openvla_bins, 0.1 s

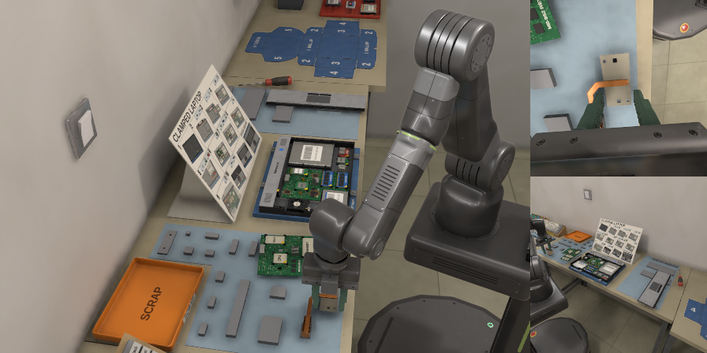R 133 263 1154, 2 79 61, 98 9 -16, 42. Base. Camera 1744, -2 -80 -60

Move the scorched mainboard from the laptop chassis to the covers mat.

128 126 126 128 128 128 98 128 128 128
